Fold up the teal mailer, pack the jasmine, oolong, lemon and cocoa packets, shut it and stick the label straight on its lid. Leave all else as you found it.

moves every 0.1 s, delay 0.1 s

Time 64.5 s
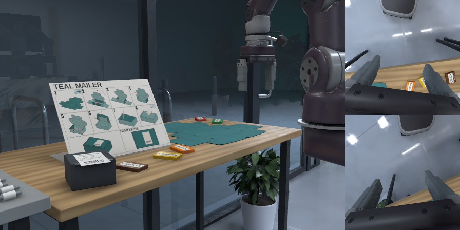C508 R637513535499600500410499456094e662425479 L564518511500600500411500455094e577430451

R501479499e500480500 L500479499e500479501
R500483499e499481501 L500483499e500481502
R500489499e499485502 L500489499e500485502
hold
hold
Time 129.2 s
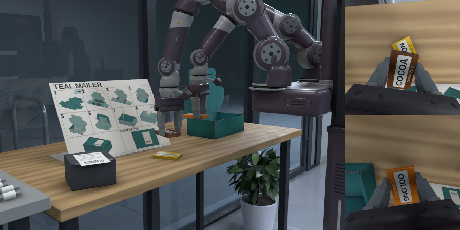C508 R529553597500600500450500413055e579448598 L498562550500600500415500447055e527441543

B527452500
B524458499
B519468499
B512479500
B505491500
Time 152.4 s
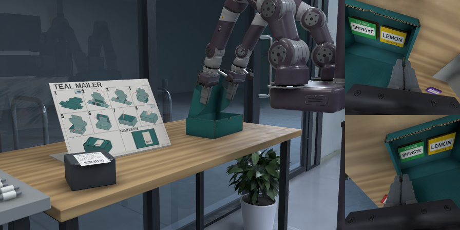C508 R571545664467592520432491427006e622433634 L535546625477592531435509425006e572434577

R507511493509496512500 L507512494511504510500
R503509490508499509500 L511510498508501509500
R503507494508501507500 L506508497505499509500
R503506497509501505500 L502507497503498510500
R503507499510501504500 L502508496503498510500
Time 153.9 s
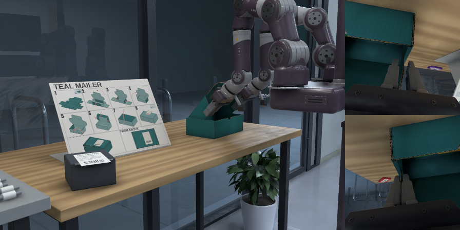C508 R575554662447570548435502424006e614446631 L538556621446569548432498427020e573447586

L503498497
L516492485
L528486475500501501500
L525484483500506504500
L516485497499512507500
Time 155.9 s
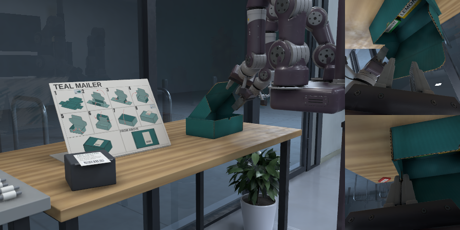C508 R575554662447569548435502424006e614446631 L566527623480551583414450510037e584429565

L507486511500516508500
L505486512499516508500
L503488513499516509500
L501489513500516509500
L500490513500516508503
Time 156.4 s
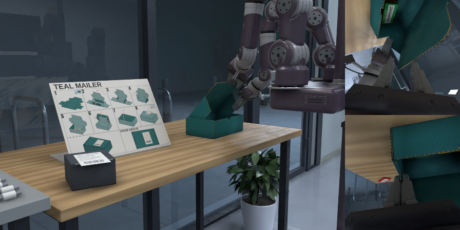C508 R575554662447569548435502424006e614446631 L568520630499550586433436537040e583426561

L500492510499516508500
L501494507499515508500
L501496503500509505500
hold
hold
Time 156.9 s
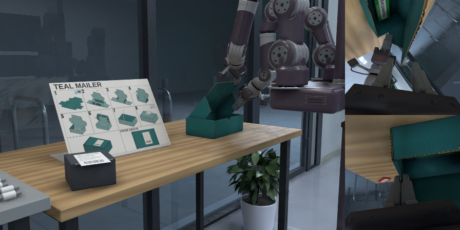C508 R575554662447570548435502424006e614446631 L568518633510552585447431548040e581425561

hold
L501508515500500500489
L502516529500500500477
L503517530
L503514524
L502508513
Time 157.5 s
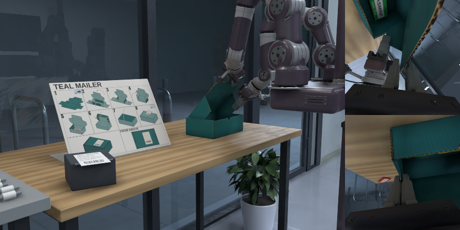C508 R575554662447569548435502424006e614446630 L569524644510552585447431549017e578432573

hold
hold
L501499499500500500482
hold
hold
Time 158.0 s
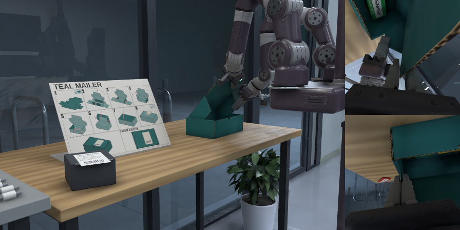C508 R575554662446569548435502424006e614446631 L569526646510552585446431548006e578432574

hold
R501500500500500500514
hold
hold
hold
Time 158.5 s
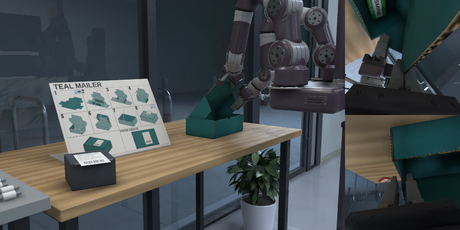C508 R575555662447569548435502424020e614446631 L569526646510552585446431548006e578432574

R503498497
R516492485
R530486477499499501500
R532490492495495503500
R527497512490491505500
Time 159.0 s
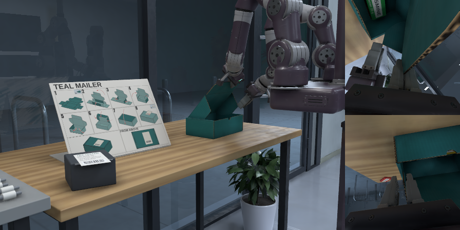C508 R585551657443570544437499422020e621442630 L569525646510552585447431548006e578432574

R522501524487489506500
R516501526486489506500 L501500501
R501500526487489506500
R485501525488488506503
R475502523488488506500
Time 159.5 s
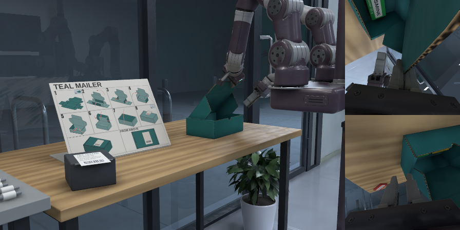C508 R587552672428569511459470414023e635444654 L569525646509552585446431548006e578432574

R472502521488489506516
R471501519488489506500
R471501519488488507516
R471501519488488507500
R471501519487489506517
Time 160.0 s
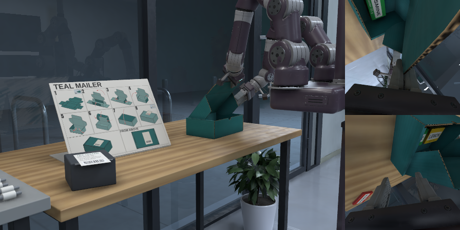C508 R571553684422559479482447417069e631455669 L569525646509552585446431548006e578432573

R470500519487489506500
R470500516488489507512
R468500506488489507500
R468499492488489507500
R472498477488489507500
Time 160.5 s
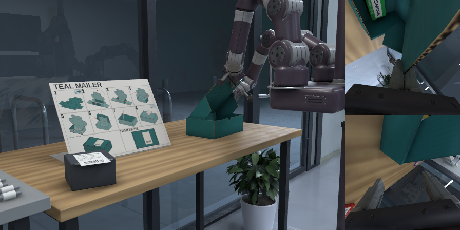C508 R555553688424542450506428431084e623476678 L569525646509552585446431548006e578432573

R477498466488489507500
R479498462487489508500
R481498463487489508500
R485498469489491506500
R489498477491493505500
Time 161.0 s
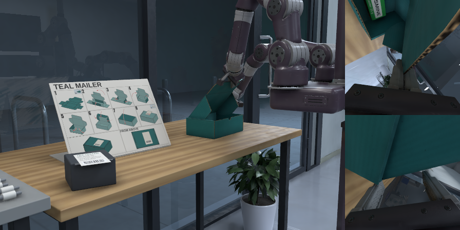C508 R545553671432521429526417451084e614491674 L569525646509552585446431548006e578432573

R495498487495495503500
hold
hold
hold
R503502497499501500500 L500501499503500503500
R506504495 L501501499506500506500
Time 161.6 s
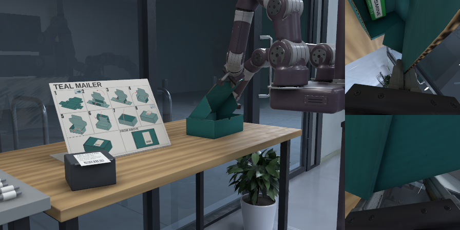C508 R544553668434517427529416454084e612495674 L569525646509551585447430548006e578432574

R505503496 L501501499507500507500
L501501499507499508500
R501500498499500499500 L501503499509499511500
R500499499498500498500 L500503500512500513500
R500499499498501497500 L500504500513500514500
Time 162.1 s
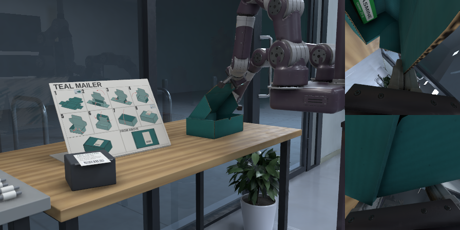C508 R545554668434517427528415455085e613495674 L570527646500537593462414535006e578438577

R500499499498501497500 L499504501514500514500
R500499499498500498500 L499505501514500514500
R500499499498500498500 L499505502513500514500
R500499499497500498500 L498505502513500514500
R500499499497500498500 L497505502513500514500
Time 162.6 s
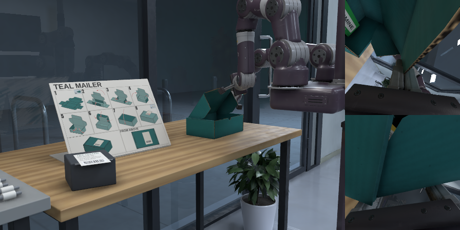C508 R545554668434517427525413458085e613495674 L570529646494513599487402512006e575453585

R500499499498501497500 L497506503513500514500
R500499499498501497500 L497506503513500514500
R501499498498500498500 L497506503513500514500
R501499498498500498500 L497506503512500513500
R500499499498500497500 L496506503512500513500
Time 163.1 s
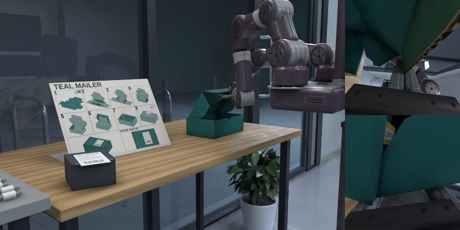C508 R545554668434517427521411460085e613495674 L568533647494487599513402488006e571472591

R500499499498500497500 L496505504512500514500
L495505504512499514500
R501499498499500499500 L495506504510499512510
L495507503503499504500
L496509502494500494522
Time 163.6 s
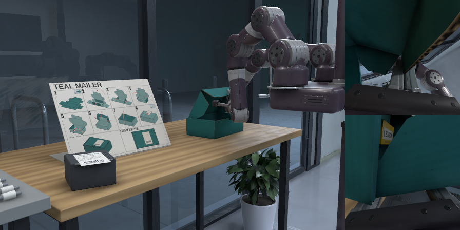C508 R544554669434518427518410462084e613495674 L566536649498468595532410471017e568486593

L498510501490500488500
L498511501488499487510
L499512501487500486500
L500511500487500486500
R501499498500499501500 L501511499487500486500
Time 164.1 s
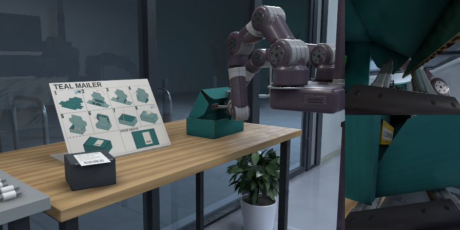C508 R545554668434518427518410461084e613495674 L565542650493490599510401490041e569479593

R501499498501499502500 L502510498487500486500
R502500497502499503500 L503509497487500486500
R502500497503499504500 L503510497487500486500
R502500497504499504500 L503510497487500486500
R502500497504499504500 L504509496487500486495
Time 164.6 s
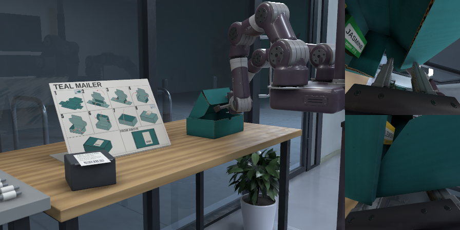C508 R545554668434517427524413458084e613495674 L566547649494515599484402514040e570470592

R502500497504498505500 L505509495487500486500
R503500497505498505500 L505509495487500486485
R503500497505498505500 L503507497488500487500
R502500497505498505500 L502505498489500488500
R502500498503499503500 L501503499493500493500
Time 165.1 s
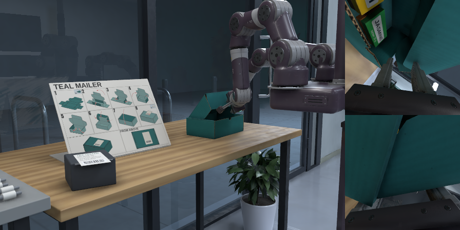C508 R546555667434517427532418452084e613494674 L568551647499535594463413532033e570461590

hold
hold
hold
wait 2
L500499500500500499474
hold
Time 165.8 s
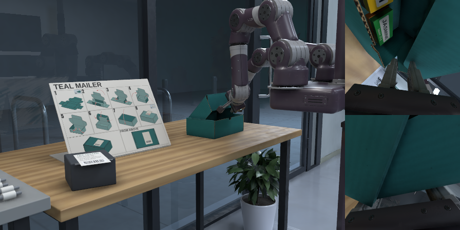C508 R546555667434517427534420451084e613494674 L569552647501539592459416536009e570460590

hold
hold
R502500498503499503497 L501501500500501500500
R504501496507498508500 L501505500499501499500
R506503495510498511500 L502509499
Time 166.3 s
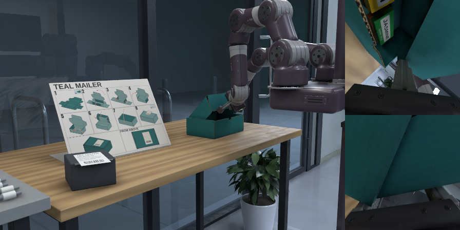C508 R547555666434516427540426447082e613494674 L569554647502540592458417537000e570461590

R506504495510498511500 L503512498
R505504495510497510496 L505512496499500500500
R505505495510496510500 L506510495498500498500
R504505496510497510500 L506506494498500498500
R504505497509497510500 L507502493499500499500
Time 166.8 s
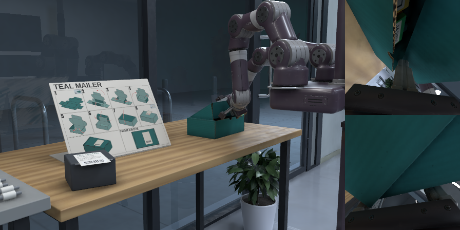C508 R548556665433516427554443438079e613493673 L571559644503542591456419539000e570466592

R504505497509497509497 L508498486
R504505497509497509500 L508495475
R503505498510497510497 L499495466
R503505498511497511500 L486497460
R502505497511497511500 L476499459
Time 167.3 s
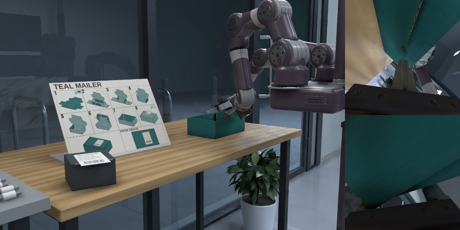C508 R550559664434516427566467433074e614495673 L570558628503543590456419540000e563465584

R502504498509498509500 L472499462
R502503498507499507500 L474499468
R502502498505499505500 L480500476
R501501499503499502497 L488500486
R501501499 L495500493
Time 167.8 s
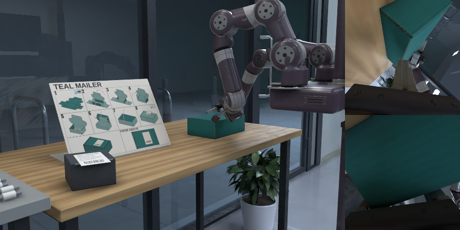C508 R550560663434516427570479432070e614496673 L559558615503542591456419539000e548465567

hold
hold
L501499500
hold
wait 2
R497492503 L495499491501498503510
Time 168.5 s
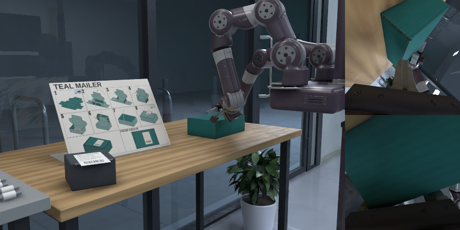C508 R550560663434517427570479432070e614496673 L558558614503542591457419539000e548465566

R494485506 L488497480503496506508
R495485504 L482496469503495507500
R498490501 L477496462503495506503
R499493500498501494500 L475495458503496507500
R499493501496503488500 L475495458503496507500
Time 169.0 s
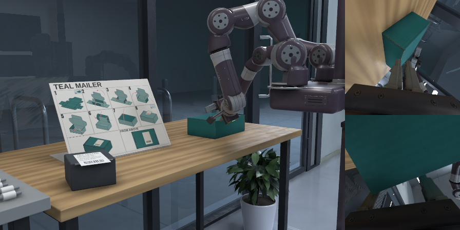C508 R548554665434518427569476432070e614491673 L548556597491537592464412532009e542466544

R500493501495504485500 L475496458503495507500
R501494501495504484500 L475496457503495507505
R501494500495504484500 L475496458502495507500
R501494501495504484494 L474497458502495507503
R503494501495503484500 L474498458503496507500
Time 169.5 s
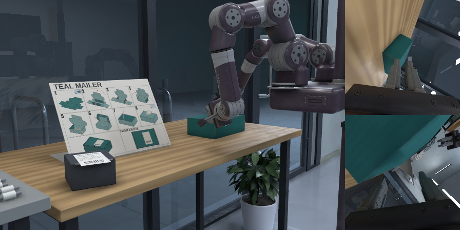C508 R548551666436532430550448431064e613482672 L533554572477530593474406524017e544468519

R504494501494503484490 L475498457503496507503
R505495501495504484500 L475499457502495507500
R506496501495504484489 L475500458502495507503
R507496501495503484500 L475500457503495507500
R508497501495503484489 L475500457503495507503
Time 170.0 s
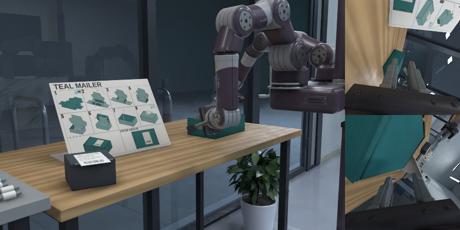C508 R550549666442542430528430434043e614475671 L520554550467522592484403517023e547473502

R508498501495504484500 L475500457502495507500
R509498501494504484490 L476500458502495507503
R509498500494503484500 L481500467502496505500
R510499500495503484489 L486499476501497504500
R510499501495504484500 L493499487
